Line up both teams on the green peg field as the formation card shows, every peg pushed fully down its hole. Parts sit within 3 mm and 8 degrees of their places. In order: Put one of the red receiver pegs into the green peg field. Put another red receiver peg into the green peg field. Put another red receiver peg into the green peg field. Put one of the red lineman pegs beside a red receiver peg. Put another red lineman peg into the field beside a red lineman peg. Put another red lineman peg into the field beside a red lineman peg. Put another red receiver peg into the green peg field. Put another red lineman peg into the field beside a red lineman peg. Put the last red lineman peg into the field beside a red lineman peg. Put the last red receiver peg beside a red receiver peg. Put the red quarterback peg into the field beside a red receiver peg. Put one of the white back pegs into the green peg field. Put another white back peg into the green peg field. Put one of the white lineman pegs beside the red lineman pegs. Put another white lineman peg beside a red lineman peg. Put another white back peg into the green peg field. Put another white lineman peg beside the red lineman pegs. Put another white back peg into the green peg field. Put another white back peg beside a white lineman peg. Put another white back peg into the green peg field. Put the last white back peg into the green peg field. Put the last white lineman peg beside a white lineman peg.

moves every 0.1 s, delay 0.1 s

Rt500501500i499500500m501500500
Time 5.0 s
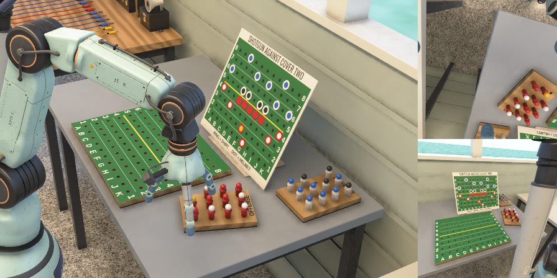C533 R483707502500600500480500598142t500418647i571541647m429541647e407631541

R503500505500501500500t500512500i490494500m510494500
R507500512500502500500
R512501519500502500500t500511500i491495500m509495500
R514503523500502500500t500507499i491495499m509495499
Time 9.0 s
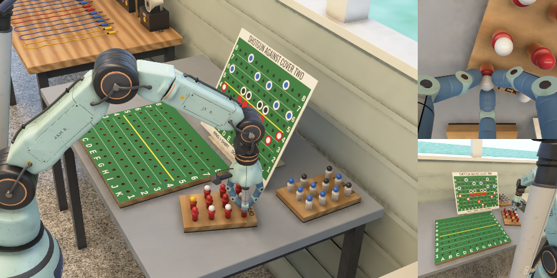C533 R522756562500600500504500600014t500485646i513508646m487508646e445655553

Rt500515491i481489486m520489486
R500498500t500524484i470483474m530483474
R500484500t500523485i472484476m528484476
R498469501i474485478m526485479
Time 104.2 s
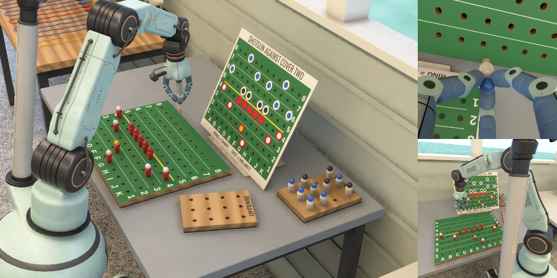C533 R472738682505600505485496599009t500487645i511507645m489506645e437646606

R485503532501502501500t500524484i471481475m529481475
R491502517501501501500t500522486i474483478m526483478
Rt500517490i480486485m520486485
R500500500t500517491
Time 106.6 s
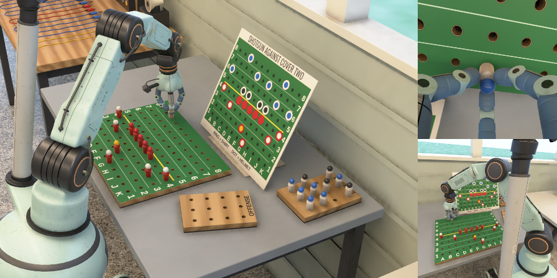C533 R467757693503600506488495599024t500479646i517510645m483509646e439655617

R501484499
R502471494
R507472477500501499500
R513482460
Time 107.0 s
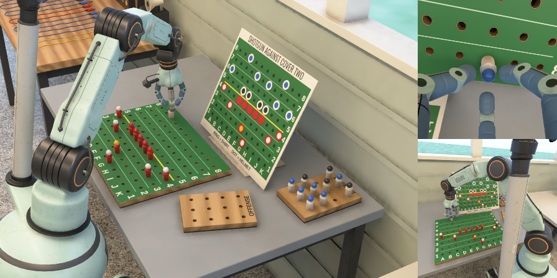C533 R468749691504600506488495599029t500478647i520512647m480511646e438650611

R517491450500502499500
R518497449500502498500
R518499450500501498500
R519499449500501498500
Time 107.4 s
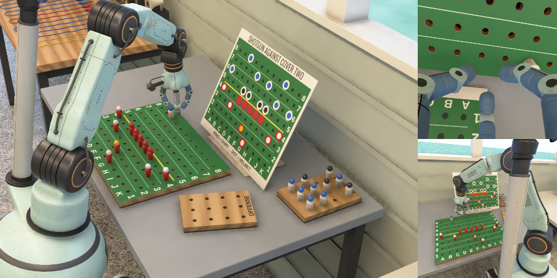C533 R475746670506600507490494599029t500478647i520512647m480511646e437640596

R519500450500502498500
R520500451499502498500
R521500452499501498500
R522500450499501498500
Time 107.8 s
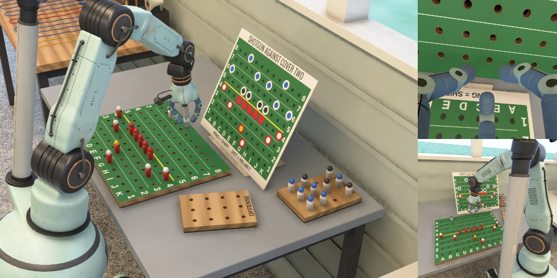C533 R484745648509599507492494599029t500478647i520512647m480511646e436635584

R523500451500502498500
R524500452500502498500
R525500452499501498500
R526500453499501498500
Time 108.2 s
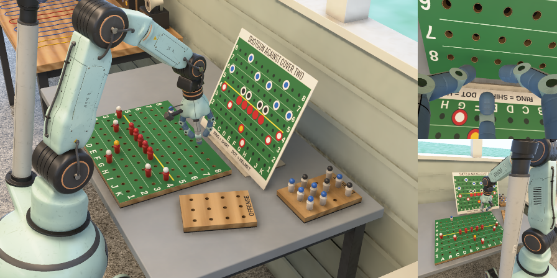C533 R495746624512599507494494600029t500478647i520512647m480511646e433632576

R527500454500502498500
R529500454500502498500
R531500456499501498500
R533500457499501497500
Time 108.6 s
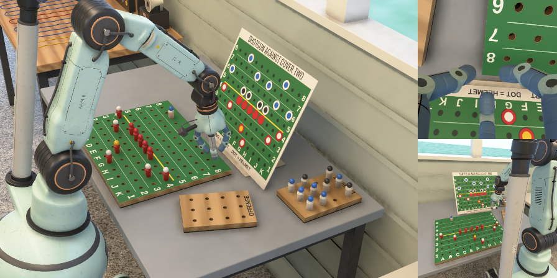C533 R506745607514599508496493600029t500478647i520512647m480511646e435632572

R535500459500502497500
R537500462500502498500
R541501464499502498500
R543501468499501498500
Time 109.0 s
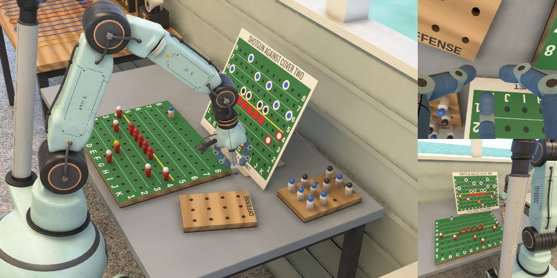C533 R523745587517598507498493600029t500478647i520512647m480511646e443634571

R546500473500501497500
R548500478500502497500
R552500485500502497500
R553501493
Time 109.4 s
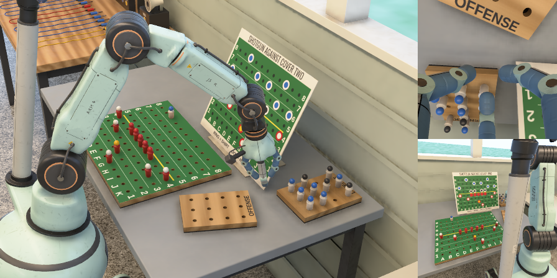C533 R544745578520598507500493600029t500478647i520512647m480511646e456642569

R553501501500502498500
R552500509500502497500
R551501516500501497500
R549502522500501497500
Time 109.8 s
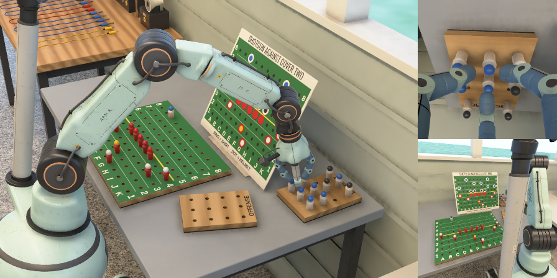C533 R565745579523597507501493600029t500478647i520512647m480511646e472655570

R547504527500502497500
R544505529501502497500
R536507527501501497500
R527506523501501497500
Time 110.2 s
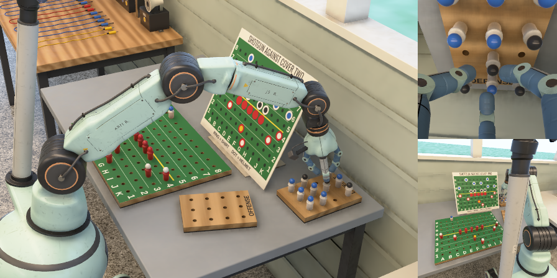C533 R586748591526596506503493600029t500478647i520512647m480511646e485673575

R515503514
R505501504
hold
hold
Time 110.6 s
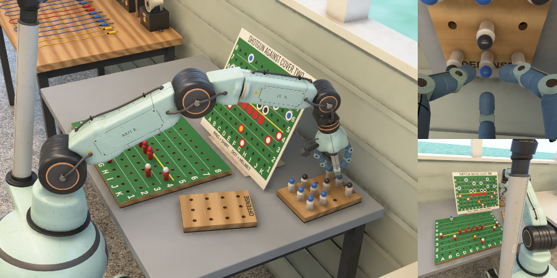C533 R590749595527596507504492600029t500478647i520512647m480511646e488678576

R503502500502500500500
R505505500504500500500
R506510500
R505514501t500507500i495497500m505498500
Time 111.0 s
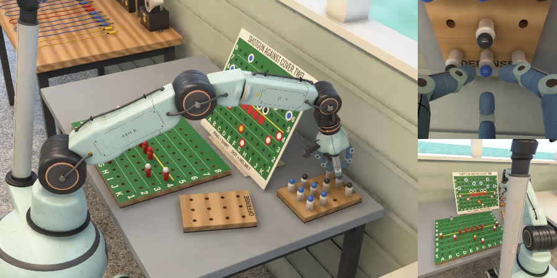C533 R591751595527596510504488599029t500478647i520512647m480511646e489681575

R504514502t500504499i498499499m502499499
R503513502t500506497i493496497m507497497
R502507501t500506500i496497500m504498500
Rt500503501i498498501m507496501
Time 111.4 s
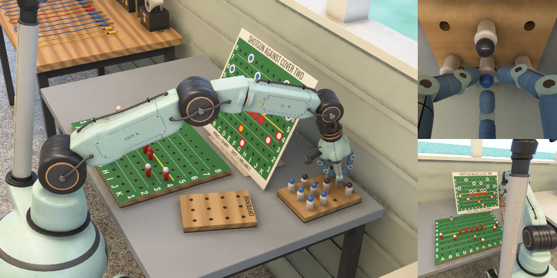C533 R593756596527596510504488599019t500483645i515509645m485509645e491684576

Ri499499502m501499502
Ri496498500
R499498500m498501500
R497484499t500504498i496498497m506497497
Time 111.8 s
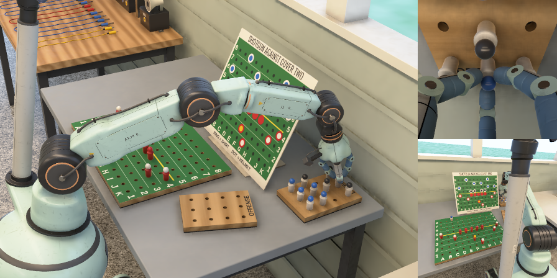C533 R593755596527596510504488599014t500485647i513507647m486508647e491684576

R495471498t500508497i494496496m511494495
R496477498t500510495i491495494m514492493
Rt500509496i491495495m512493494
Rm511493494
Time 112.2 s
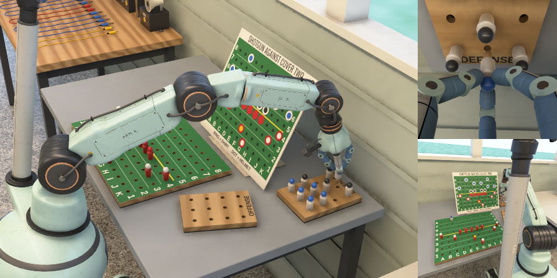C533 R591747595528596510504488599011t500487646i513507646m488507646e489679575

hold
R498497499t500510495i489494494m513492493
R489483491500499500500t500514492i483491490m518488488
R478470483t500515492i482491489m519488487
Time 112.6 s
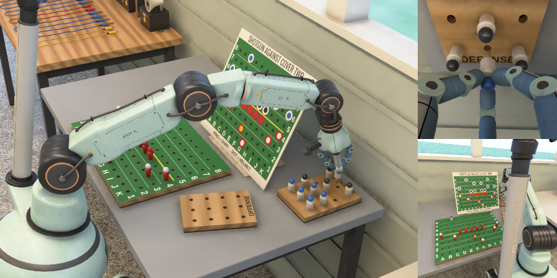C533 R589745594527596510503488599011t500487646i512507646m489507646e487676574

R464474478500499501500t500516491i481490488m520487486
R454487476i480490488
R449496480500500502500i480489487m521487486
R446498487t500518490i478488485m523485483
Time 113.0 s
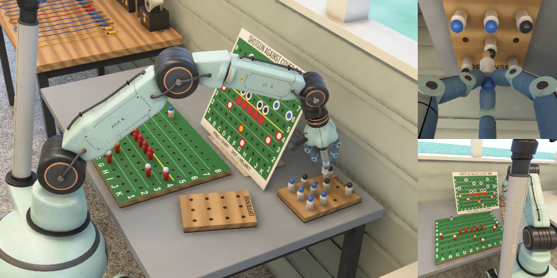C533 R574738585527596511503488599010t500488646i512507646m489507646e472654570

R444500495500499502500t500520488i475487482m526484480
R444500502t500521487i474486481m527483479
R446500510499499502500
R447500516499499503500
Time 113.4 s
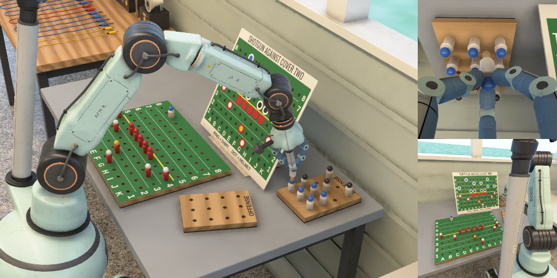C533 R550737584526596511502488599010t500488646i512507646m489507646e453640570

R449501522
R451501525500499502500
R452500529500499502500
R453500532
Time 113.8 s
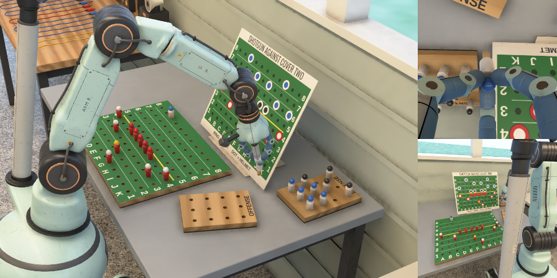C533 R528738594524597511501489599010t500488646i512507646m489507646e438633571

R456500534500499502500
R458500536
R460500538500499502500
R460500539
